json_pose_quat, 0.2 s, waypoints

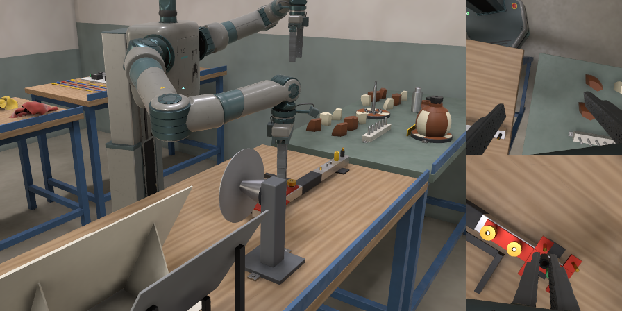R 554 -328 122, 0 0 -100, 10 -99 0, 15. L 447 376 370, 0 0 -100, 0 100 0, 128. Base. Camera 830 -1605 648, -30 89 -33, 95 31 -1
{"right": {"position": [0.554, -0.328, 0.122], "rotation": [0.001, 0.999, 0.052, 0.000], "gripper": 0.015}, "left": {"position": [0.447, 0.376, 0.370], "rotation": [0.001, 0.000, -1.000, 0.000], "gripper": 0.128}, "base": [0.000, 0.000, 0.000]}

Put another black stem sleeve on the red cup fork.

{"right": {"position": [0.561, -0.327, 0.108], "gripper": 0.000}, "left": {"position": [0.446, 0.376, 0.370]}}
